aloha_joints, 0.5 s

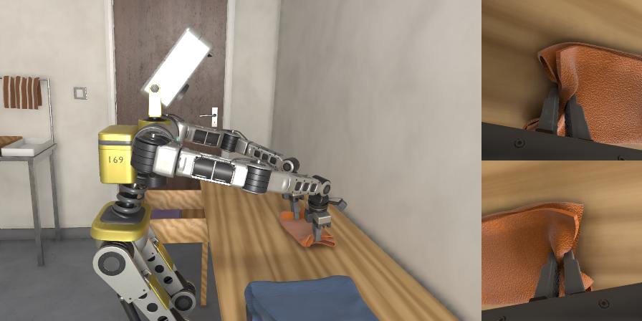R joints 79 6 -96 39 -86 65 -156, 611 -58 798, 12 18 -98, 14 -98 -17, 8. L joints 76 24 -91 61 83 -66 44, 588 138 797, 15 -15 -98, 10 -98 16, 10. Torso joints 376. Base. Camera 171 -1209 1363, 13 96 -24, 99 -12 5
[1.331, 0.423, -1.587, 1.072, 1.454, -1.151, 0.767, 0.09, 1.376, 0.104, -1.684, 0.674, -1.494, 1.139, -2.716, 0.07, 0.376, 0.000, 0.000, 0.000]

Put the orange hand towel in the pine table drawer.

[1.396, 0.446, -1.550, 1.122, 1.496, -1.257, 0.682, 0.05, 1.475, 0.237, -1.702, 0.979, -1.521, 1.190, -2.441, 0.05, 0.376, 0.000, 0.000, 0.000]
